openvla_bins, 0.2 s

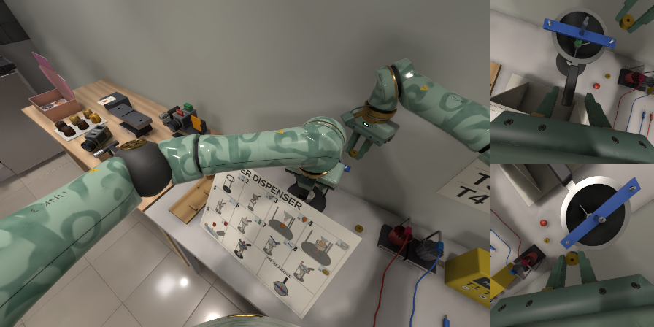R 322 -34 583, 0 68 73, -51 -63 58, 23. L 169 45 515, 24 37 90, 86 36 -37, 50. Base. Head 0 47. Camera 1538, 0 -68 -73

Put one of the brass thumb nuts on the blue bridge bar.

127 136 130 128 128 128 41 125 138 135 128 128 128 115 128 128 128 128 128
